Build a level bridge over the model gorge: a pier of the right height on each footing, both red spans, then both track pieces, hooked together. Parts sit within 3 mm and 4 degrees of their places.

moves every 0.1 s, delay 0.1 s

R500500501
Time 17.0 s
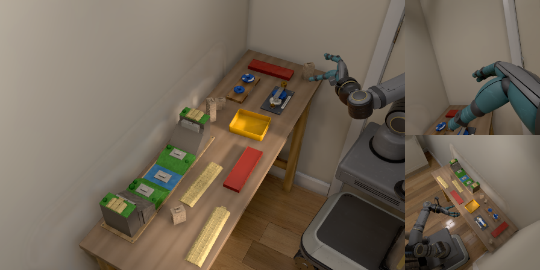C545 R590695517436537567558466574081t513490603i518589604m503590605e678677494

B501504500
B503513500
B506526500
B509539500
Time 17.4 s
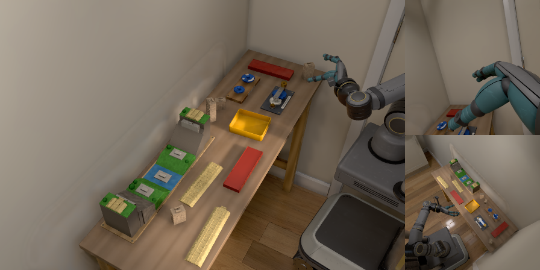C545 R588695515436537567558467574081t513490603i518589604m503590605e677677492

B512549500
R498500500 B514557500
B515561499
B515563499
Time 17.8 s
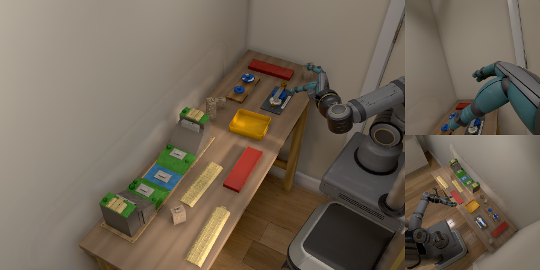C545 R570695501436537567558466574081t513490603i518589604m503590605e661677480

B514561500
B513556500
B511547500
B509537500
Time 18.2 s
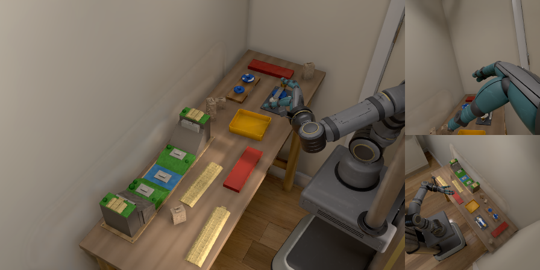C545 R550695485436537567558466574081t513490603i518589604m503590605e641677464

B506525500
B503512499
hold
hold
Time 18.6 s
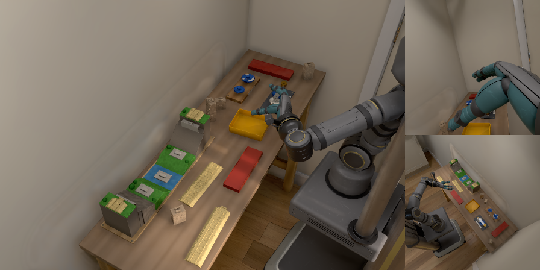C545 R542695480436537567558466574081t513490603i518589604m503590605e631677456

hold
hold
hold
hold
R503502509499501500500t500504501i500496501m500496500
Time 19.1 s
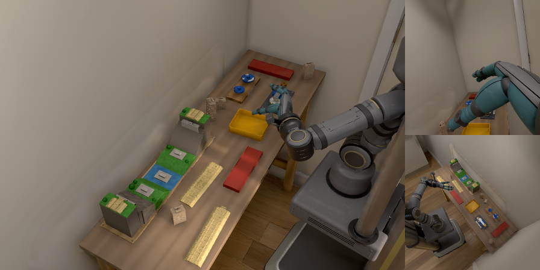C545 R543695480436537567558466574081t513490603i518589604m503590605e631677456

R507504519498503499500t500510501i500490501m500490500
R512507534496506498500t500511501i500494501m500489500
R516509548494508497500t500505500i500496500m500495500
R519510560492510497500t500499500i500500499
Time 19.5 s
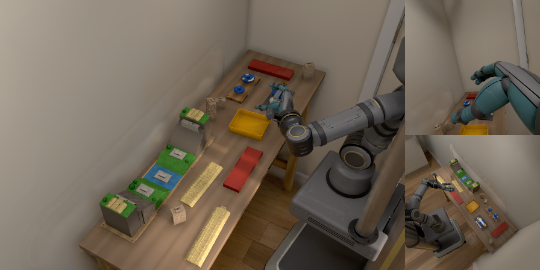C545 R545696486439539569560467573068t513500605i518581606m503580605e633678456

R521512567491511497500t500508501i500493501m500497500
R522514570490512498500t500502500i500499500m500498500
R523516571490512498500t500506500i500496500m500498500
R525517571490513498500t501517499i500488500m500494500
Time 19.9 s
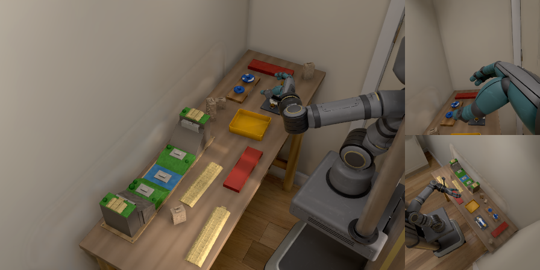C545 R552700506448547571568472568062t513503605i518577606m503578605e637679455

R526518570491512498500t500501500i500499500m500499500
R527520569491512498500t500493500i500504500m500501500
R528520568491512499500
R529521568490513499500t500494499
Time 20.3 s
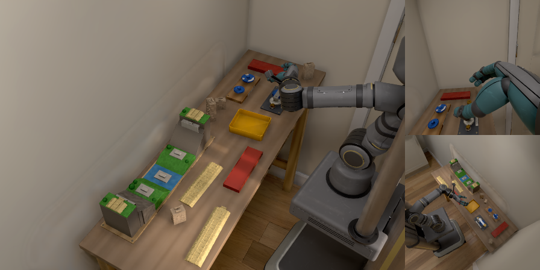C545 R560706527458556572575477562058t513505605i518575606m503576605e636678456

R531522568490513500500
R532523567490512500500
R533523566491512500500
R533523565491512500500
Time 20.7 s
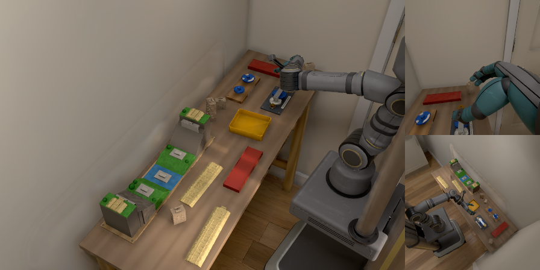C545 R570713548468564570583483553063t513501604i518577606m503577605e631676460

R534524564491512500500
R535524564491512501500
R537524563491512501500
R538524563491512502500
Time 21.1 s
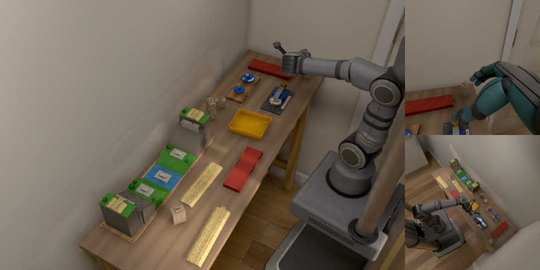C545 R581721567476571567589489543063t513501604i518577606m503577605e624675467

R539524562491512502500
R541524561491512503500
R542524559491512503500
R543523556491512503500
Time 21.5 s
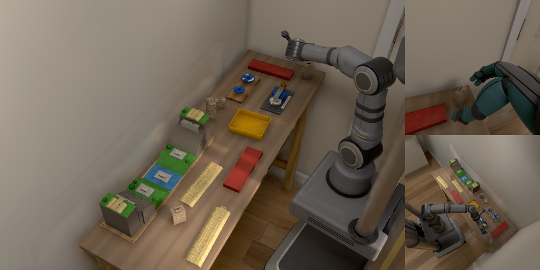C545 R593729586483577562595495532063t513501604i518577606m503577605e616675480

R542521552492511502500
R536519541495508502500
R528516530497505501500
R517510517
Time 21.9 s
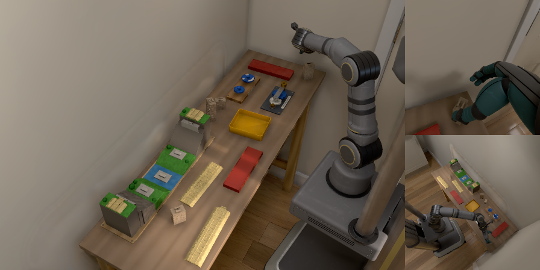C545 R606735601488581557598500522063t513501604i518577606m503577605e611678493

hold
R503502503
hold
hold
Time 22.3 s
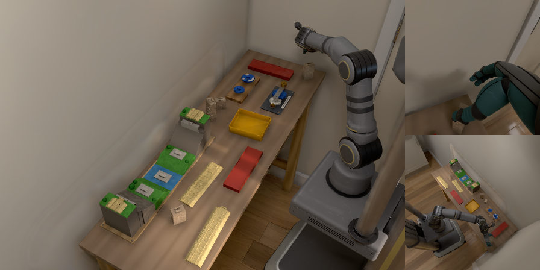C545 R609737604488582557598500521063t513501604i518577606m503577605e610680497

hold
R499506501
R498513502
R497525502
R496534503500499500500
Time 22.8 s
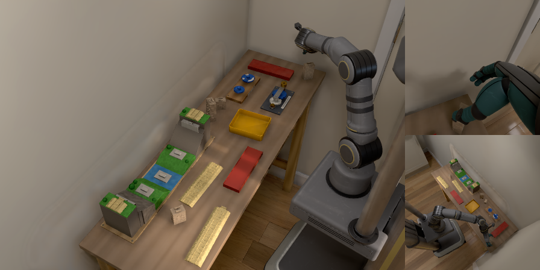C545 R609739604488582557598500520063t513501604i518577606m503577605e610680497

R497540503
R497542503
R498537501
R499529501
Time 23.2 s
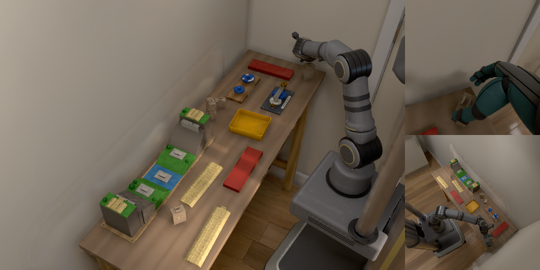C545 R608750605488581557598500521063t513501604i518577606m503577605e608682501

R499518500
R500509500
hold
hold
